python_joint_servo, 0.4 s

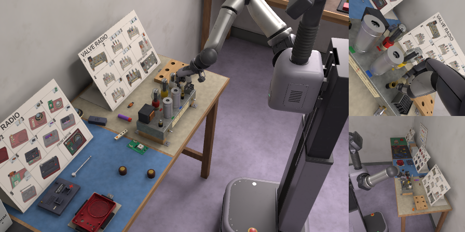R joints 133 31 40 124 -114 -54 107, 475 -77 150, 0 1 -100, 99 -15 0, 4, tips 13 28 104, 13 52 105, 5 37 55, -8 35 49. Torso joints 769. Base. Camera 311 1227 1289, 11 -70 -71, -99 -16 1
arm.servo_j([2.326, 0.541, 0.691, 2.165, -1.996, -0.939, 1.861])
arm.gripper.move(0.004)
arm.move_thumb(0.013, 0.028, 0.104)
arm.move_index(0.013, 0.052, 0.105)
arm.move_middle(0.005, 0.037, 0.055)
arm.move_ring(-0.008, 0.035, 0.049)
torso.move(0.769)
base.move(0.000, 0.000, 0.000)

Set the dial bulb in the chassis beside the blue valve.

arm.servo_j([2.318, 0.541, 0.687, 2.167, -2.011, -0.938, 1.872])
arm.gripper.move(0.000)
arm.move_thumb(0.014, 0.032, 0.103)
arm.move_index(0.014, 0.048, 0.104)
arm.move_ring(-0.008, 0.036, 0.049)
